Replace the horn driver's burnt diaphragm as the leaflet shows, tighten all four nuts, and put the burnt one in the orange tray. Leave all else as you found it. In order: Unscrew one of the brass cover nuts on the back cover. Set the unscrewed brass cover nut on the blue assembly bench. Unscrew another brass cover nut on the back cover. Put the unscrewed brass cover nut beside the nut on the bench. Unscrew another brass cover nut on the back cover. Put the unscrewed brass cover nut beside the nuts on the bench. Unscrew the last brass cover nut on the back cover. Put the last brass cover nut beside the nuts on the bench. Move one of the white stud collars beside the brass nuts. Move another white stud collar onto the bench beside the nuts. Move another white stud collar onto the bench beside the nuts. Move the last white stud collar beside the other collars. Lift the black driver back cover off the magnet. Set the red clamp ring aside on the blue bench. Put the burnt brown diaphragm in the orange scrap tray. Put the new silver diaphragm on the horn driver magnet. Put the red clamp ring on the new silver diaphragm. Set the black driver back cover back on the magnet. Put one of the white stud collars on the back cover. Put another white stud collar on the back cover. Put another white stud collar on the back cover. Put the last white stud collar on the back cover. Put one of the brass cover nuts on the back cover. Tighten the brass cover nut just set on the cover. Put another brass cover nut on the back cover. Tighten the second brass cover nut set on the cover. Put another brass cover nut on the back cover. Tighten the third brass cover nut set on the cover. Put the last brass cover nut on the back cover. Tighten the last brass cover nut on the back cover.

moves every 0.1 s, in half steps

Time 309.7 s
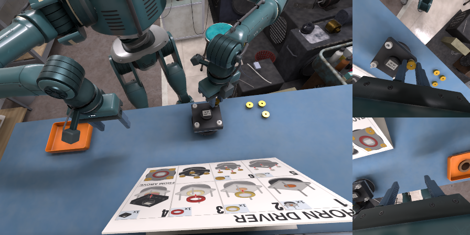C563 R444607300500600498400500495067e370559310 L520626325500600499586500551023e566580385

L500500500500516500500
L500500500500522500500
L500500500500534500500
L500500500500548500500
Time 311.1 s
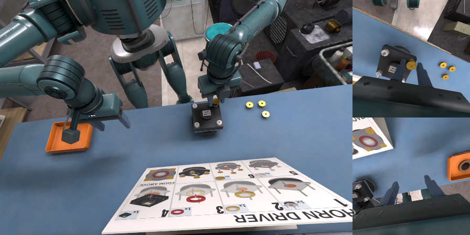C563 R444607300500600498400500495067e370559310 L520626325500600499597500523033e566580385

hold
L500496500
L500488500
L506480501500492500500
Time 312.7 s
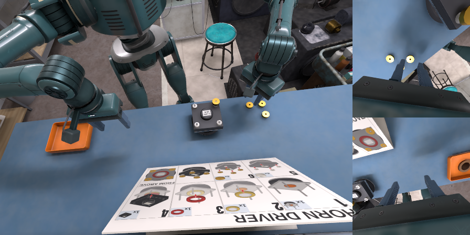C563 R444607300500600498400500495067e370559310 L552635330500600500433500574033e574584402

L503530500499414498500
L500520500499438498500e500506503
L500512500500466500500e500498500
L499504498500486500500
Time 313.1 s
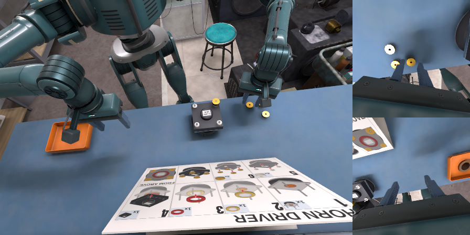C563 R445607300500600498400500495067e370559310 L553640330500600500406500535033e573586402

L500502500
hold
L500500500500500500500
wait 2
L500502500
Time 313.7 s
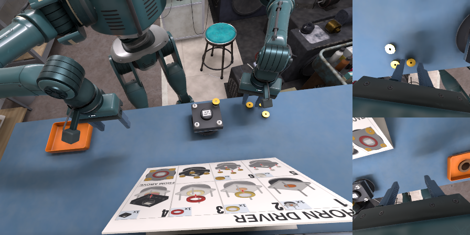C563 R444607300500600498400500495067e370559310 L553641330500600500406500533033e573586402

L500506500
L500510500
L500512500
L500512500
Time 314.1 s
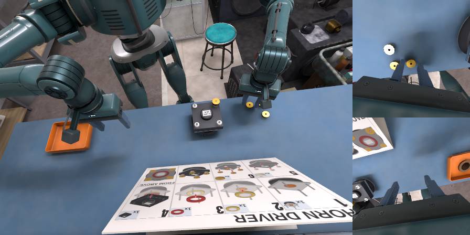C563 R444607300500600498400500495067e370559310 L553642330500600500406500533033e573587402

L500512500
L500510500
L500506500
hold
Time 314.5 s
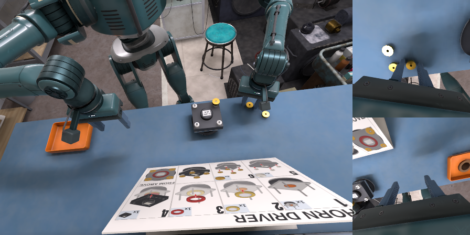C563 R444607300500600498400500495067e370559310 L553644330500600500406500533033e573588402

hold
L500500500500500500482
hold
hold
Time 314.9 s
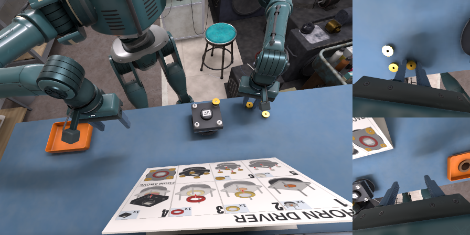C563 R444607300500600498400500495067e370559310 L553644330500600500406500533024e573588402

hold
hold
hold
L500488500
L499472498500496500500
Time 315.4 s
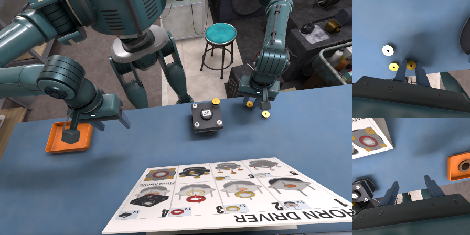C563 R445607300500600498400500495067e370559310 L553643330500600500405500533024e573587402

L497454497500476500500
L489444493500452500500
L469432484500426500500
L449428475500408500500
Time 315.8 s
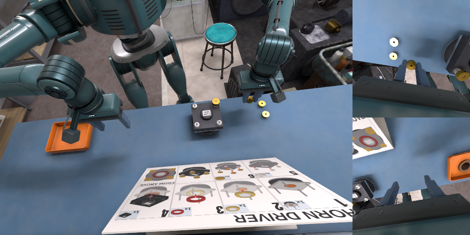C563 R445607300500600498400500495067e370559310 L550632328500600500400500500024e573584400

L427436464500400500500e477480439
L411454456502396499500e465482425
L401472451502396499500
L397484449500396500500
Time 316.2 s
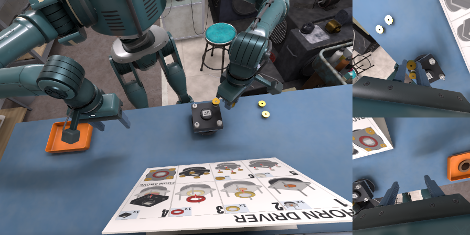C563 R444607300500600498400500495067e370560310 L529621318500600501435501424024e565581385

L399492451498396501500
L405498453497398500500
L419504460499396498500e446500446
L435506468500400500500
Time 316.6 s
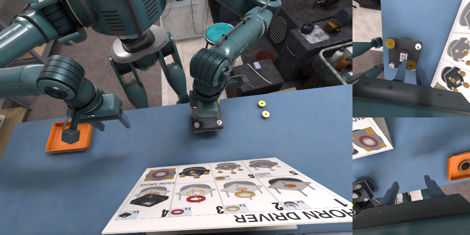C563 R444607300500600498400500495067e370560310 L511621310500600500496500400024e552582370

L454504478498416501500
L471506487499436498500
L487506493499462498500
L493504498500484500500
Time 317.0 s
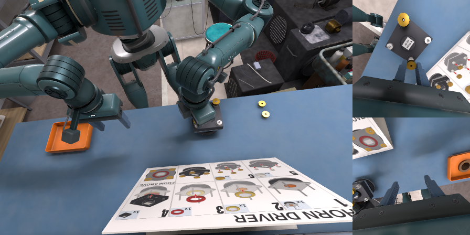C563 R444607300500600498400500495067e370560310 L504622307500600500543500410024e547583366

hold
L500500500500498500500
hold
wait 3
L502502499
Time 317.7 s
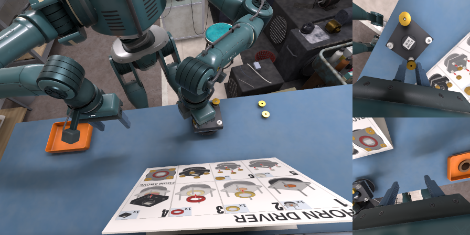C563 R444607300500600498400500495067e370560310 L504622307500600500546500411024e546584366

L500506497
L502510499
L500512500498500501500
L500512500
